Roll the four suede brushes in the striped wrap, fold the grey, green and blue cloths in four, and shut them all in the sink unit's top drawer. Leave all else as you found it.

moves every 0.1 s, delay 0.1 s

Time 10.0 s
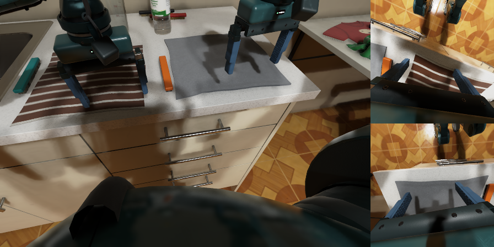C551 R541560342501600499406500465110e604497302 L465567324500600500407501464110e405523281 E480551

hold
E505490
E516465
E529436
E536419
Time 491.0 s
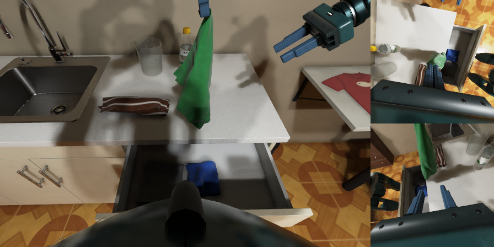C548 R561559362419559499498499600040e620535289 L513533363517597516503516401001e454493300 E500548

R493517499500501516500 L499498500501499510500
R494517499499501515500 L500498500501500509500
R494516499499501514500 L500498500500500508500
R494514499500501513500 L500498500500500507500
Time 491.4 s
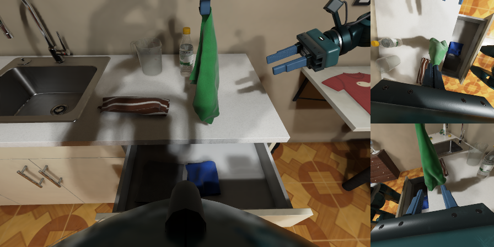C548 R558567361408538500499499600043e621544287 L513532362503598517501517401001e463494299 E500548

R495512499500500510500 L500499499501500506500
R496509499500500507500 L500499499501500504500
R498504499500500504500 L500498500500500502500
R500501500
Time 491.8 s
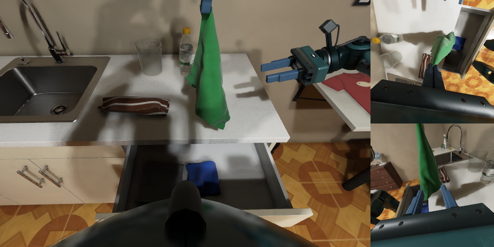C548 R556572361403525500500500600043e621549287 L512531362495598518500518402001e467495298 E500548

hold
hold
hold
hold
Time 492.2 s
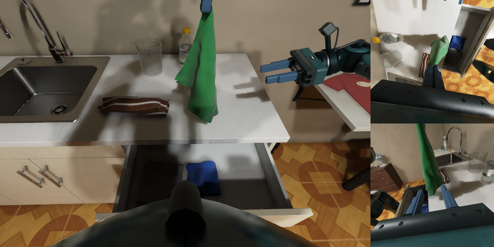C548 R557572361403524500500500600043e621549287 L513531362495598517500517402001e467495298 E500548

R499500499
hold
hold
hold
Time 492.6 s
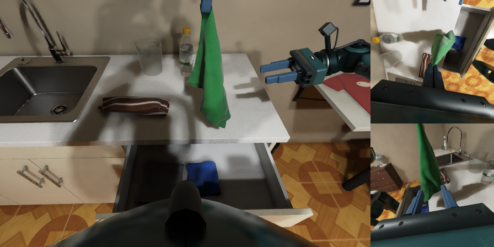C548 R556572361403524500500500600043e621549287 L513531362495598517500517402001e467495298 E500548

hold
hold
hold
hold
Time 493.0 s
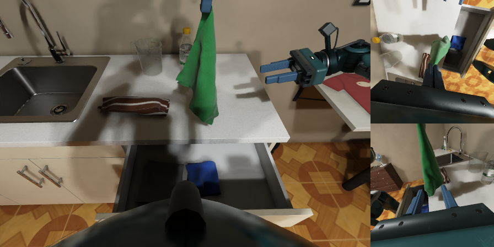C548 R556572361403524500500500600043e621549287 L513531362495598517500517402001e467495298 E500548

hold
hold
hold
hold
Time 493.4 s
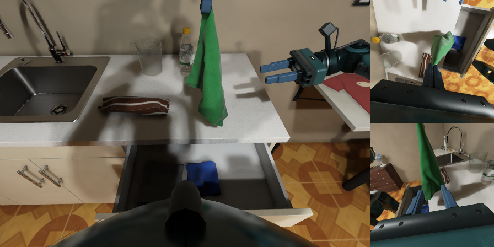C548 R556572361403524500500500600043e621549287 L513531362495598517500517402001e467495298 E500548

hold
hold
hold
hold
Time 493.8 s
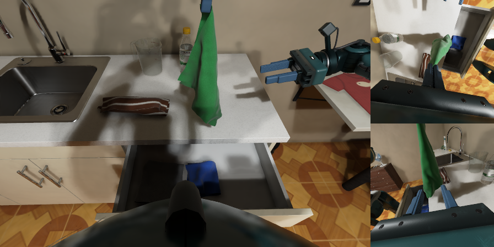C548 R556572361403524500500500600043e621549287 L513531362495598517500517402001e467495298 E500548

hold
hold
hold
hold
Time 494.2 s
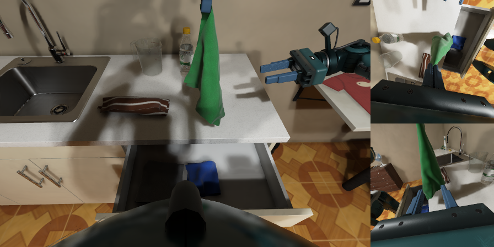C548 R556572361403524500500500600043e621549287 L513531362495598517500517402001e467495298 E500548

hold
hold
hold
hold
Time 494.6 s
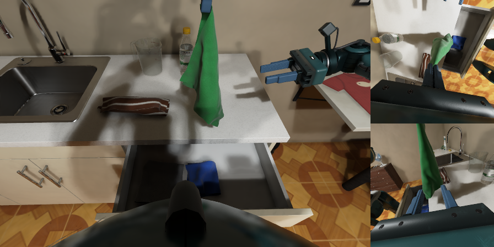C548 R556572361403524500500500600043e621549287 L513531362495598517500517402001e467495298 E500548

hold
hold
hold
hold
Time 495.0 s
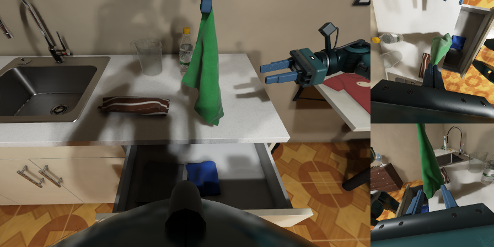C548 R556572361403524500500500600043e621549287 L513531362495598517500517402001e467495298 E500548

hold
hold
hold
hold
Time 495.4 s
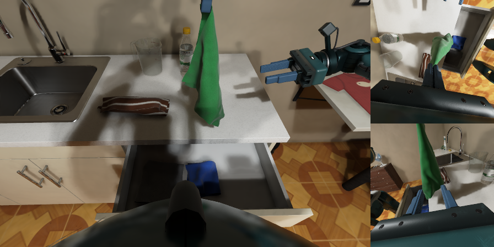C548 R556572361403524500500500600043e621549287 L513531362495598517500517402001e467495298 E500548

hold
hold
hold
hold
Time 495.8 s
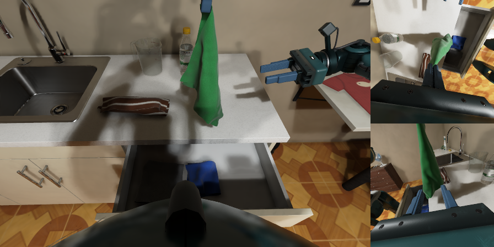C548 R556572361403524500500500600043e621549287 L513531362495598517500517402001e467495298 E500548

hold
hold
hold
hold
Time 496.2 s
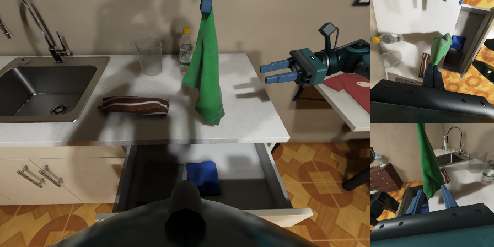C548 R556572361403524500500500600043e621549287 L513531362495598517500517402001e467495298 E500548

hold
hold
hold
hold
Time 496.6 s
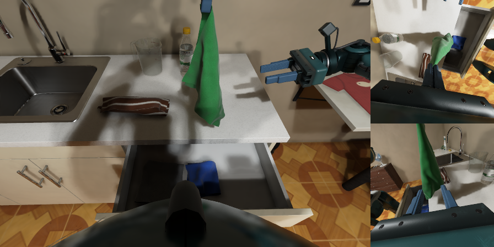C548 R556572361403524500500500600043e621549287 L513531362495598517500517402001e467495298 E500548

hold
hold
hold
hold
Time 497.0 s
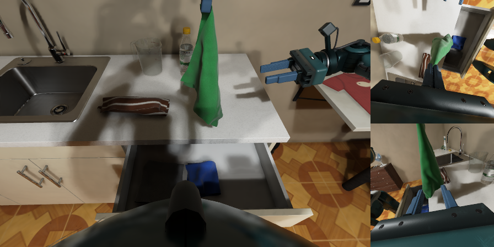C548 R556572361403524500500500600043e621549287 L513531362495598517500517402001e467495298 E500548

hold
hold
hold
hold
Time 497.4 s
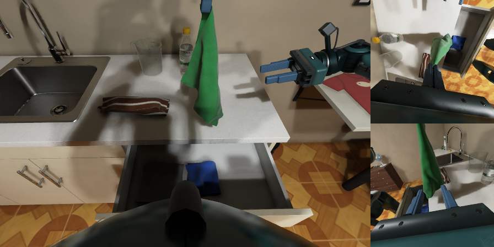C548 R556572361403524500500500600043e621549287 L513531362495598517500517402001e467495298 E500548

hold
hold
hold
hold
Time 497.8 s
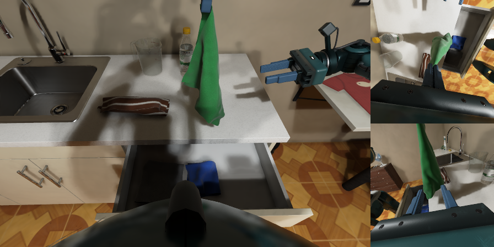C548 R556572361403524500500500600043e621549287 L513531362495598517500517402001e467495298 E500548

hold
hold
hold
hold
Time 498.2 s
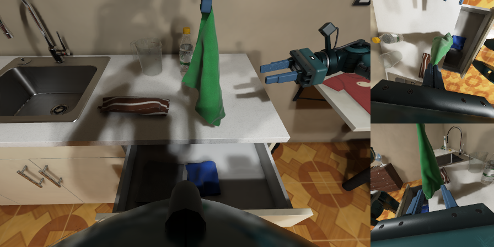C548 R556572361403524500500500600043e621549287 L513531362495598517500517402001e467495298 E500548

hold
hold
hold
hold
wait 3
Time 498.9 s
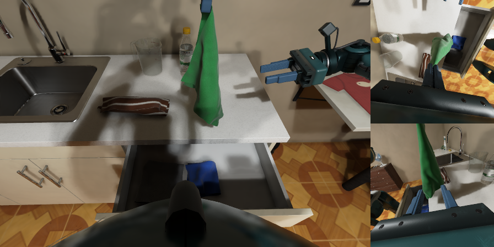C548 R556572361403524500500500600043e621549287 L513531362495598517500517402001e467495298 E500548

hold
hold
hold
hold
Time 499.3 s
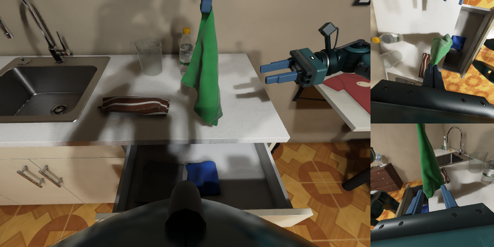C548 R556572361403524500500500600043e621549287 L513531362495598517500517402001e467495298 E500548

hold
hold
hold
hold
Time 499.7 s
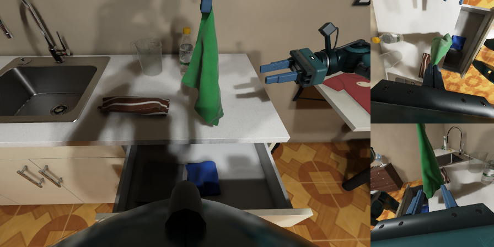C548 R556572361403524500500500600043e621549287 L513531362495598517500517402001e467495298 E500548

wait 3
L500500500500499500500
L499500500500496499500
R499500499 L499501500501494499500
L499500501501491498500
R499501499 L499499501501489498500
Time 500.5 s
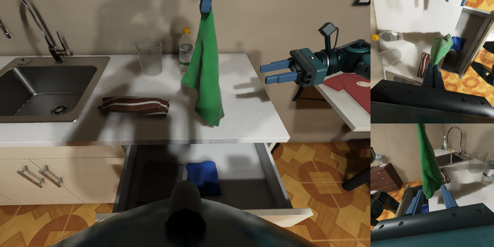C548 R556572361403524500500500600043e621549287 L512532362495598518507518402001e467495298 E500548

R499501498 L498500500501488498500
R498501498 L498500500501487497500
R498501498 L498500500501485497500
R498501498 L499500501501484497500
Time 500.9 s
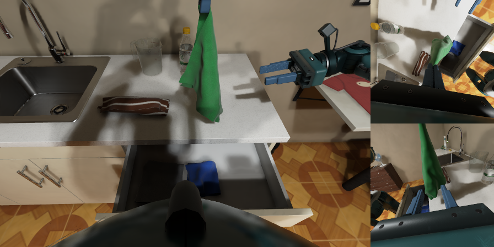C548 R555572360403524500500500600043e621549286 L511532363495598518527518405001e466494298 E500548

R498501498 L499500501501484497500
R498501498 L498500500500484497500
R498501498 L497499500500483497500
R498501498 L498500501501483497500
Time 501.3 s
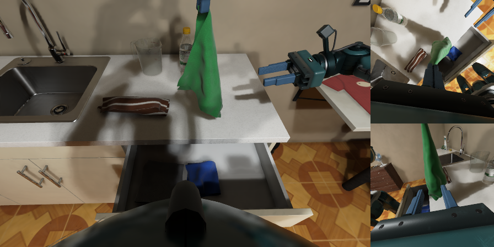C548 R554572359403524500500500600043e622550285 L511531363495598517553517417001e466494298 E500548

R499501498 L499500501501484497500
R499501498 L498500501501484497500
R498501498 L498500500501485497500
R498501498 L498500500501486497500
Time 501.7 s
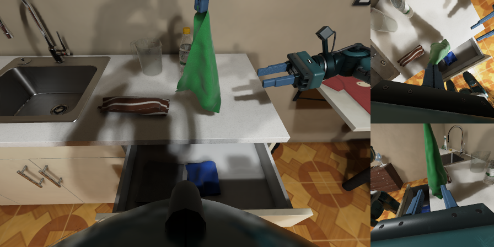C548 R554573358403524500500500600043e622550285 L510532363496598517570515431001e465493298 E500548

R499500498 L498500500501485497500
R499500498 L499500500500484497500
R498501498 L499500501500484497500
R498501498 L498500501501485497500
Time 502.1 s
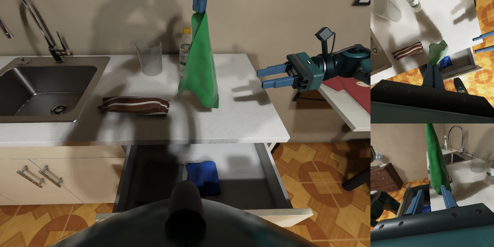C548 R553573357403524500500500600043e623550284 L509531363496598517587512452001e465493298 E500548

R498501498 L498500500501485497500
R498501498 L498499500501484497500
R498501498 L498500501501484497500
R498501498 L498500501501484497500
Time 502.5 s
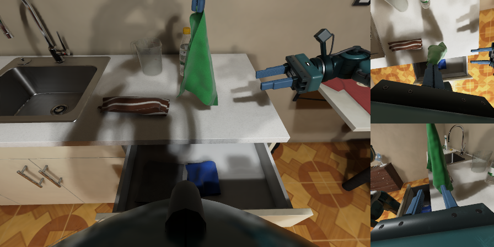C548 R552574356403524500500500600043e623550284 L508531363497598518595508471001e464492297 E500548

R498501498 L498500500500484497500e496502502
R498501498 L498500500500484497500
R498501498 L498500501500484497500
R499501498 L499500501501485497500
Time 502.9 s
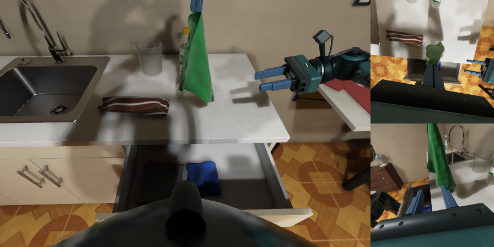C548 R551574355403524500500500600043e624550283 L507531364497599517600503499001e463493298 E500548

R499501498 L499500500501485497500
R498501498 L498500500501484497500
R498501498 L498500500500484497500
R499501498e501495500 L498500500500484497500
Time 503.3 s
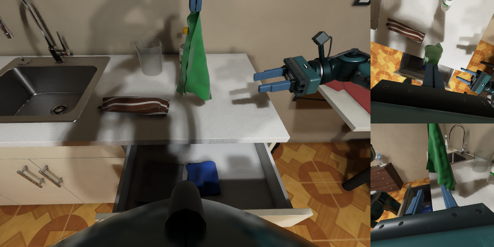C548 R551574355403524500500500600043e624550283 L507532364497598518598499520001e462492297 E500548

R498501498e501496499 L498500501500485497500
R498500498 L498500501501484497500
R498501498 L499500500501484497500e496501502
R498501498 L499500500500485497500
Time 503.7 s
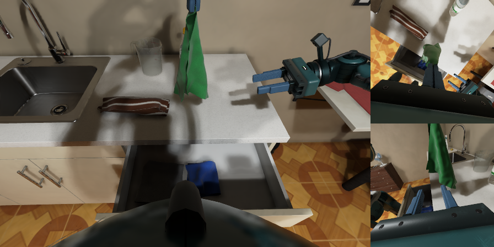C548 R550575354403524500500500600043e624550282 L506532364498598518590494544001e461492297 E500548

R498501498 L498500501500485497500
R499501498 L498500501500484497500
R499501498 L498500500501485497500
R498501498 L498500500501485497500
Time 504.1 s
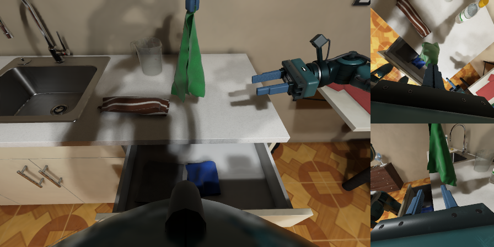C548 R549575353403524500500500600043e625550282 L505532364498598517575490565001e460491297 E500548

R498501498 L498499501500485497500
R498501498 L498500501500484497500
R498501498 L499501500500483497500
R498501498 L498500500500484497500e496502502
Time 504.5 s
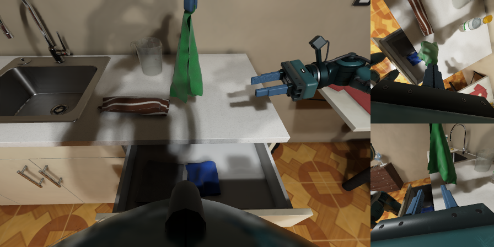C548 R548576352403524500500500600043e625550281 L504532364499599517556486582001e460491297 E500548

R498501498 L498499500500484497500
R498501498 L498500501500483497500
R499501498 L498500501500483497500
R499501498 L498500500500484497500
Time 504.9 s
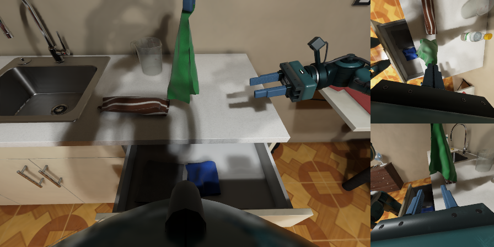C548 R547576351403524500500500600043e625550281 L504531365499599517536485592001e459491297 E500548

R498501498 L498500500501485497500
R498501498 L498500500501486497500
R499500498 L499500500500487497500
R499500499 L499499501500489498500
